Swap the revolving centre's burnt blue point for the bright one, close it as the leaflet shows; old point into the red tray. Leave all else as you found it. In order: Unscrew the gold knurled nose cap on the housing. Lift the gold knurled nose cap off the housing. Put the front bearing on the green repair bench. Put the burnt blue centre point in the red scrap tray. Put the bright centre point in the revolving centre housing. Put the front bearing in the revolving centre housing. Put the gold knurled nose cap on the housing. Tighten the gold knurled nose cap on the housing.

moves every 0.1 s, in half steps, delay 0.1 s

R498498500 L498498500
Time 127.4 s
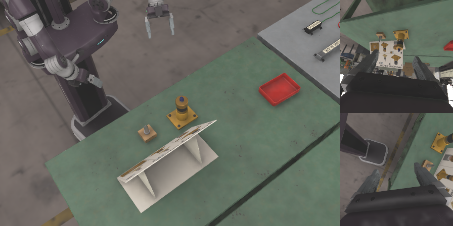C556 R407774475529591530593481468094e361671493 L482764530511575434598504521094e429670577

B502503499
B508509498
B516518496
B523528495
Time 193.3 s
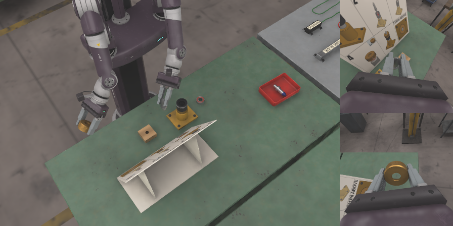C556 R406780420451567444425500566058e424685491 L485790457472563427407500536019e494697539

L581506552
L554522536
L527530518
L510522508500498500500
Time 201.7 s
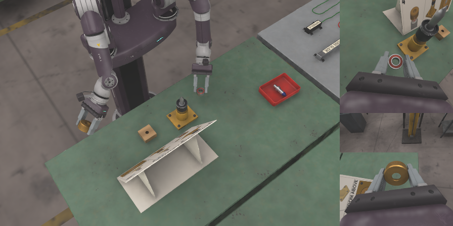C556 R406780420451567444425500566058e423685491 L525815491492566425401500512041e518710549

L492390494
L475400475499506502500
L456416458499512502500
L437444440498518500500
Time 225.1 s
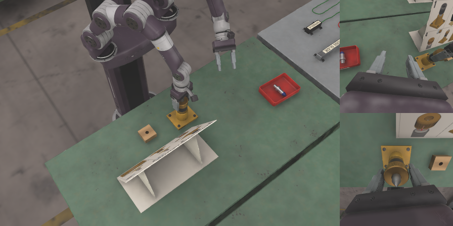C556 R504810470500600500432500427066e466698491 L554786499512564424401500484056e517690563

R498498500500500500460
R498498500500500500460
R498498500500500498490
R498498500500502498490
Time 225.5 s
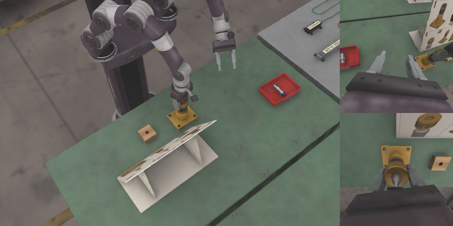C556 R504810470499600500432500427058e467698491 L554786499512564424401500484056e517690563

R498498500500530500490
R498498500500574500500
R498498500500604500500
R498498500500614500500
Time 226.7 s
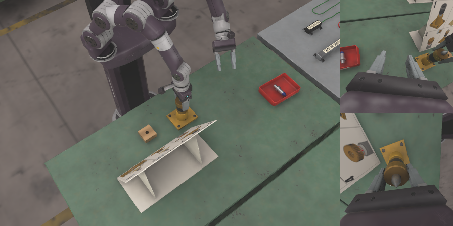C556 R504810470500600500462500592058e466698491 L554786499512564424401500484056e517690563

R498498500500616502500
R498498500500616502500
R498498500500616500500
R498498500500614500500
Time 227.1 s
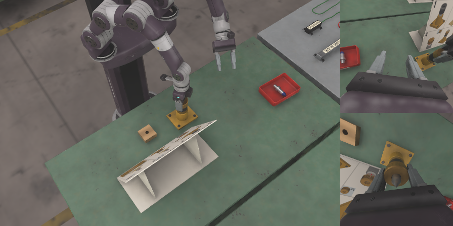C556 R504810470500600500543500590058e466698491 L554786499512564424401500484056e517690563

R498498500500614500500
R498498500498616500500
R498498500499616502500
R498498500499616502500
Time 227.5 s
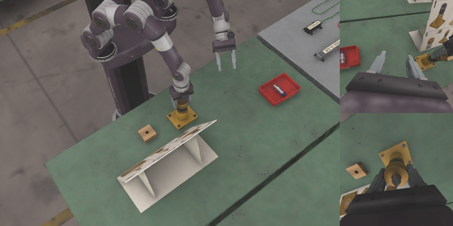C556 R504810470500600501596499529058e466698491 L554786499512564424401500484056e517690563

R498498500499614502500
R498498500499614502500
R498498500499614502500
R498498500500614502500
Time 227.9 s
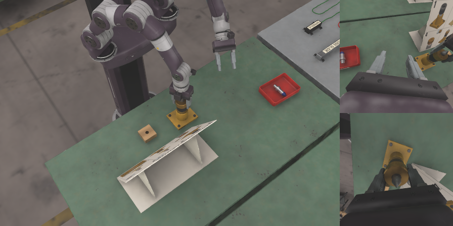C556 R504810470501600500586500449058e466698491 L554786499512564424401500484056e517690563

R498498500500616502500
R498498500500616502500
R498498500500616502500
R498498500500614502500
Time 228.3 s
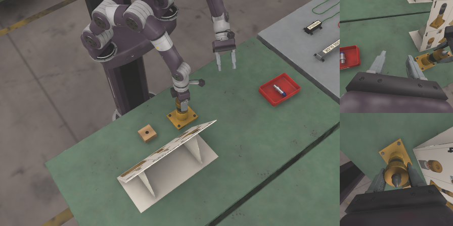C556 R504810470501600500520500402058e466698491 L554786499512564424401500484056e517690563

R498498500500586502500
R498498500500542502500
hold
hold
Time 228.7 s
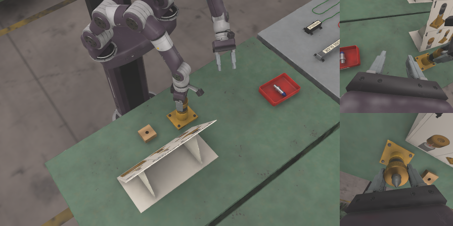C556 R504810470500600500470500404058e466699491 L554786499512564424401500484056e517690563

R498498500500498500510
R498498500500498500508
hold
R496498501500472502500
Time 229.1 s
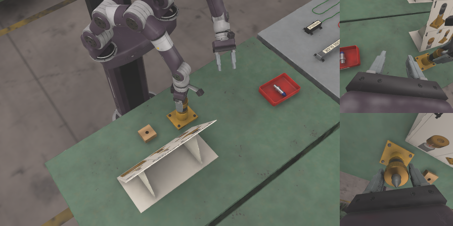C556 R504810469500600500471500404066e466699491 L554786498512564424401500484056e517690563

R496498501502432500500
R498498500502402500500
R498498500500394500500
R498498500500392500500
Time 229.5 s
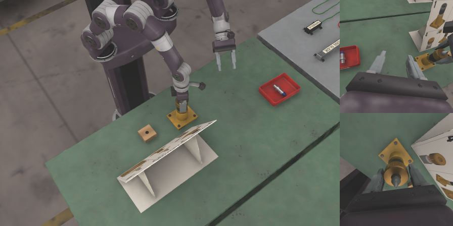C556 R504810469500600501521501402066e466699491 L554786499512564424401500484056e517690563

R497498503502392500500
R496498501502392500500
R498500500500392500500
R498500500500394498500
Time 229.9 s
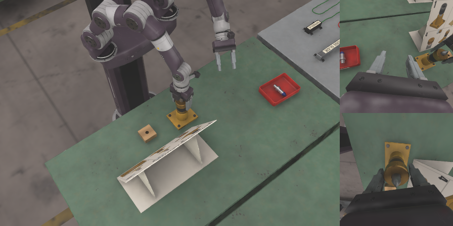C556 R504810470500600500584501445066e466699491 L554786499512564424401500484056e517690563

R498498500502392500500
R498498500502392500500
R498498500500392500500
R498498500500392500500
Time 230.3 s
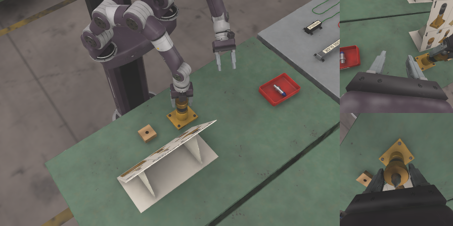C556 R504810470500600501598500520066e466699491 L554786499512564424401500484056e517690563

R498498500502394500500
R498498500502394500500
R498498500500392500500
R498498500500392498500
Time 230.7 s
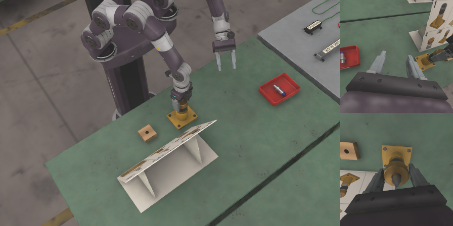C556 R504810469500600501556500583066e466699491 L554786499512564424401500484056e517690563

R499498502500392498500
R496498501500394500500
R496500501500394500500
R498500500502394500500
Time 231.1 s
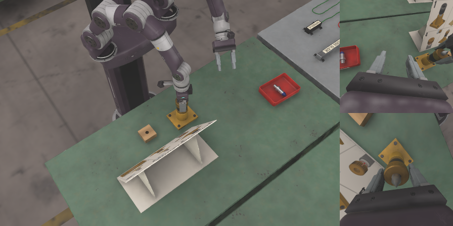C556 R504810470500600500481500598066e466699491 L554786499512564424401500484056e517690563

R498498500500392500500
R498498500500392500500
R498498500500394500500
R498498500500392500500
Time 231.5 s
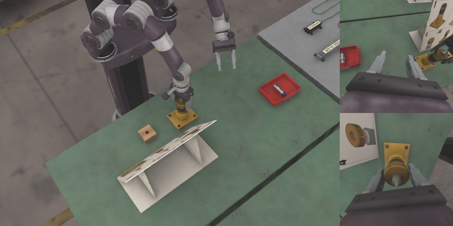C556 R504810470500600501418499557066e466699491 L554786499512564424401500484056e517690563

R498498500501392498500
R498498500501394498500
R498498500500394500500
R498498500500392500500
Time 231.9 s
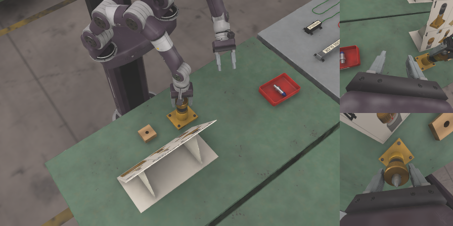C556 R504810470500600501402500483066e466699491 L554786499512564424401500484056e517690563

R498498500500392500500
R498498500500420498500
R498500500500462498500
R496500501
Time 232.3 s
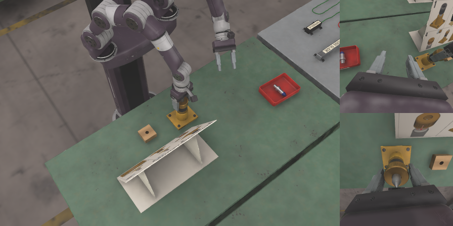C556 R504810469500600500432500427066e466699491 L554786499512564424401500484056e517690563

R496498501502500500460
R498498500500502500460
R498498500500502500460
R498498500500500500490
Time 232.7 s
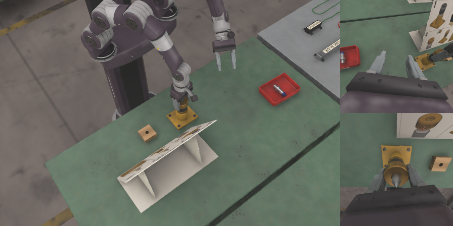C556 R504810470500600500433500426058e466699491 L554786499512564424401500484056e517690563

R498498500500500500490
R498498500500530500490
R498498500500574500500
R498498500500604500500
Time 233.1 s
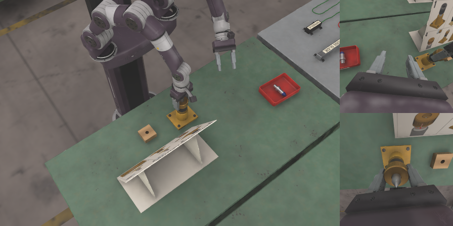C556 R504810470500600500423500437058e466699491 L554786499512564424401500484056e517690563

R498498500500614502500
R498498500500616502500
R498498500499614502500
R498498500499614502500
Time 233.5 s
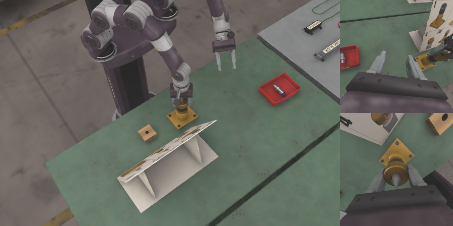C556 R504810470501600501401500513058e466699491 L554786499512564424401500484056e517690563

R498498500500614502500
R498498500500616502500
R498498500500616502500
R498498500500614502500
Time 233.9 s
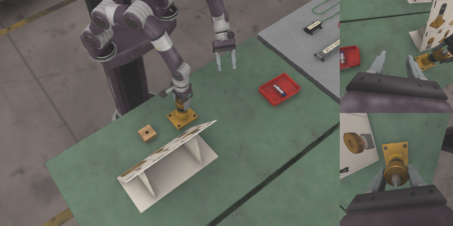C556 R504810470501600500443500582058e466699491 L554786499512564424401500484056e517690563

R498498500500614502500
R498498500500614502500
R498498500500616502500
R498498500500614500500
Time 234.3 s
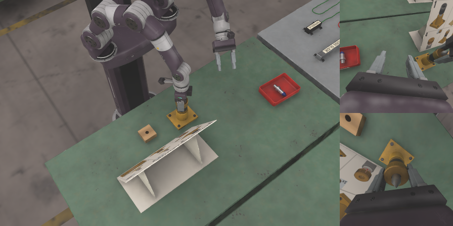C556 R504810470500600500523500597058e466699491 L554786499512564424401500484056e517690563

R498498500500614500500
R498498500500614500500
R498498500500616500500
R498498500500614500500
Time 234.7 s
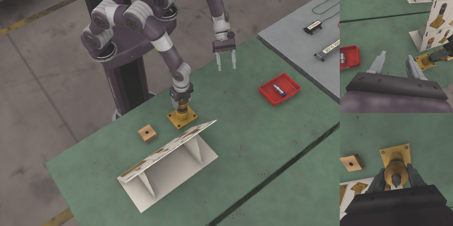C556 R504810470500600501587500549058e466699491 L554786499512564424401500484056e517690563

R498498500500616502500
R498498500499614502500
R498498500499614502500
R498498500500614502500
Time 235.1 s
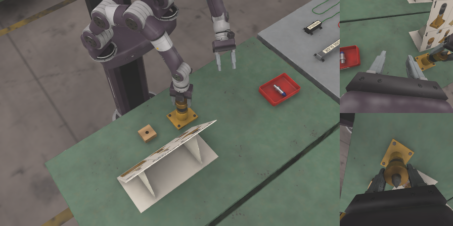C556 R504810470500600500595500469058e466699491 L554786499512564424401500484056e517690563

R498498500500616502500
R498498500500616502500
R498498500500616502500
R498498500500614502500
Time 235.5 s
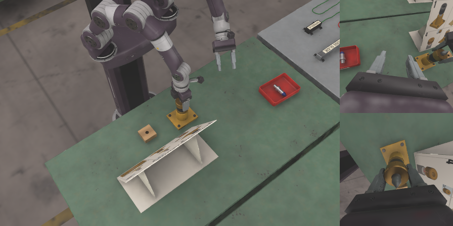C556 R504810470501600500540500409058e466699491 L554786499512564424401500484056e517690563

R498498500500614502500
R498498500500586502500
R498498500500540502500
hold
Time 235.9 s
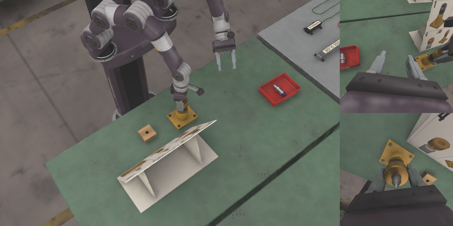C556 R504810470500600500473500404058e466699491 L554786499512564424401500484056e517690563

hold
R498498500500500500510
R498498500500500500508
hold
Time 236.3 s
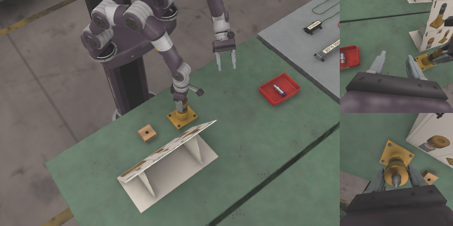C556 R504810470500600500472500404068e466699491 L554786499512564424401500484056e517690563

hold
R496500501500490500500
R496500501500452500500
R498498500500412500500
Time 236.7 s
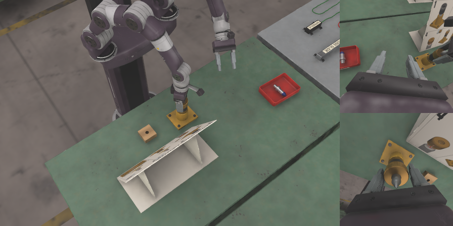C556 R504811470500600500478500402066e466699491 L554786499512564424401500484056e517690563

R498498500502392500500
R498498500502390500500
R498498500500390500500
R498498500500390500500
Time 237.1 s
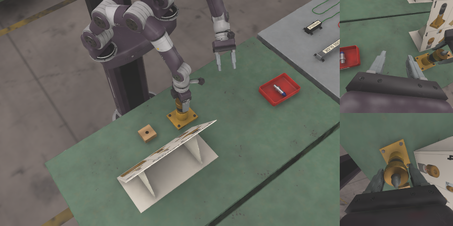C556 R504811469500600501551501414066e466699491 L554786499512564424401500484056e517690563

R497498503502390500500
R496498501502390500500
R498498500500390500500
R498500500500390498500
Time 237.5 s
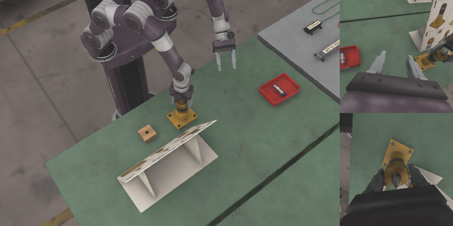C556 R504810470500600501597501477066e466699491 L554786499512564424401500484056e517690563

R498500500502390500500
R498498500502390500500
R498498500500390500500
R498498500500400500500
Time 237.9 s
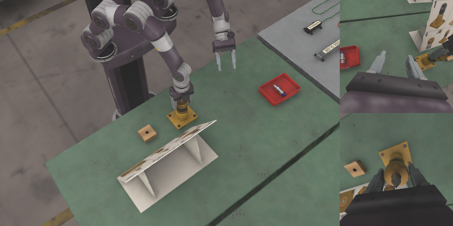C556 R504810470500600501585500553066e466699491 L554786499512564424401500484056e517690563

R498498500500438500500
R498498500500476500500
hold
R498498500500500500492
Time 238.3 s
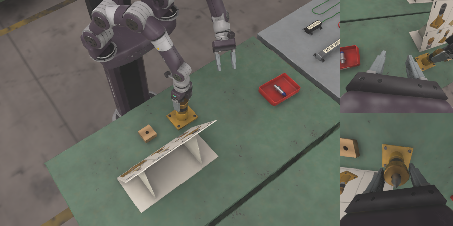C556 R504811470500600500559500581066e466699491 L554786499512564424401500484056e517690563

hold
hold
R498498500500502500492
hold
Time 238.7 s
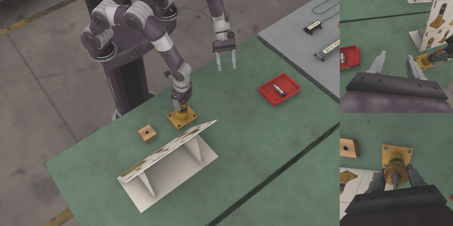C556 R504810470499600500559500581058e466699491 L554786499512564424401500484056e517690563

R498498500500500498492
R498498500500510498500
R498498500500548500500
R498498500500588500500
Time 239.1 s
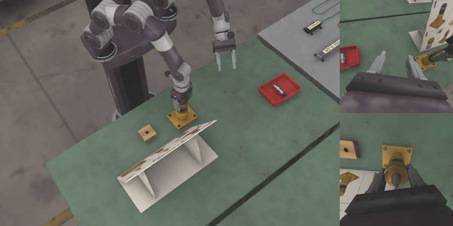C556 R504810470500600500564500577058e466699491 L554786499512564424401500484056e517690563

R498498500500606500500
R498498500500610500500
R498498500498610500500
R498498500498610500500
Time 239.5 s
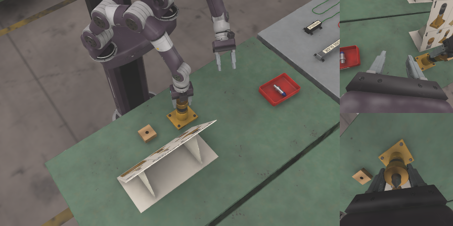C556 R504811470500600501599500511058e466699491 L554786499512564424401500484056e517690563

R498498500498610500500
R498498500499606502500
R498498500500590502500
R498498500500574502500
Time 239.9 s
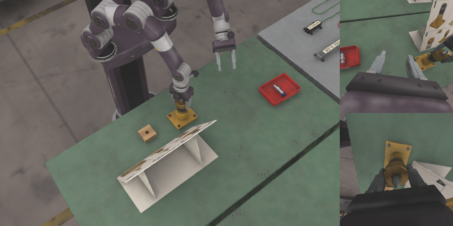C556 R504811470500600500579500439058e466699491 L554786499512564424401500484056e517690563

R498498500500562502500
R498498500500554502500
R498498500500554500500
R498498500500548500500
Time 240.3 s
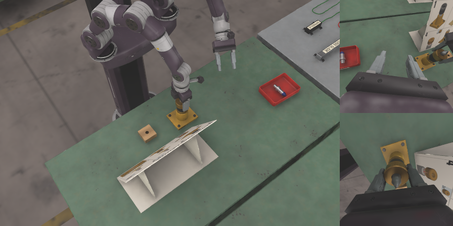C556 R504811470500600501547501412058e466699491 L554786499512564424401500484056e517690563

R498498500500530500500
hold
hold
R498498500500504500522
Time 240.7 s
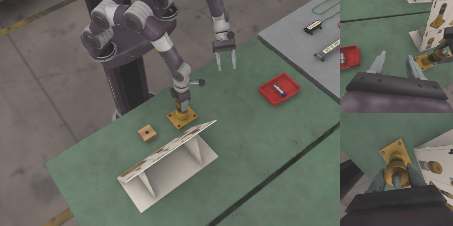C556 R504811470500600501533501405058e466699491 L554786499512564424401500484056e517690563

hold
hold
R498486500
R498464500
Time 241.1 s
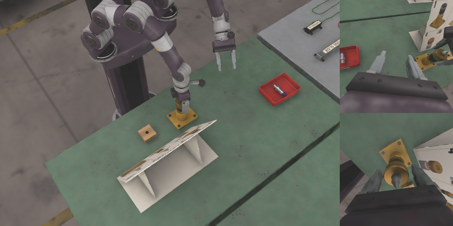C556 R504810470500600501531501405080e466699491 L554786498512564424401500484056e517690563

R498438500
R496422501
R491420496500502498500
R483428490500506492500
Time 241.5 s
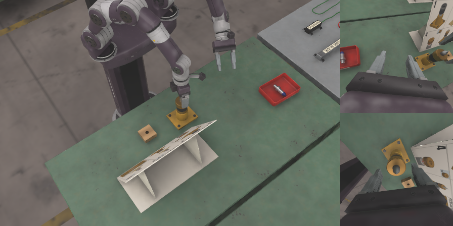C556 R504797470500600500531500405080e461693494 L554786499512564424401500484056e517690563

R470446481500510485500
R459466469502516477500
R451480463501520471500
R449484461500522469500
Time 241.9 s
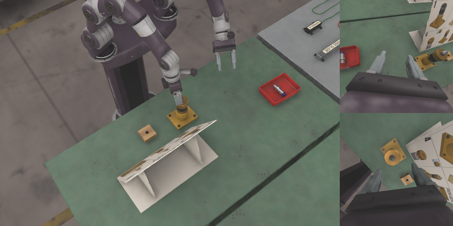C556 R498788465514599500522497402080e451684495 L554786499512564424401499484056e517690563

R447484462500522469500
R447482462500522469500
R449482461500522469500
R449484461500522469500
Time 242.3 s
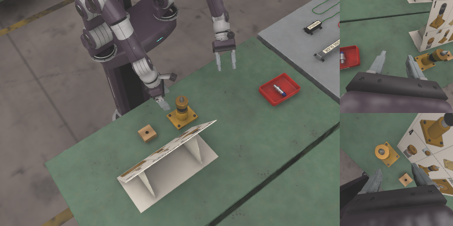C556 R487784456536593497505494400080e437680495 L554786498512564424401500484056e517690563

R449484461500522469500
R449482461500522469500e459506502
R449482461500522469500e465502492
R446482460500522469500e467500486
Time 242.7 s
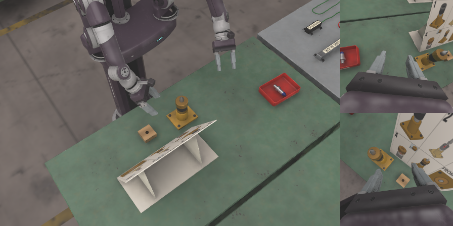C556 R477781448556582490488496401080e426682496 L554786498512564424401500484056e517690563

R451482463499520473500e472500480 Le498500500
R459484469498516478500e477502483
R474490480498510484500e485506489
R488496493e493506496
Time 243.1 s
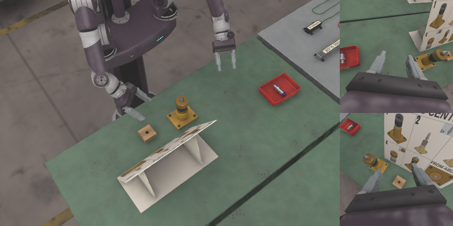C556 R467777440568571481475499403080e420682493 L554786498512564424401500484056e517690563

Re500502500
hold
hold
hold
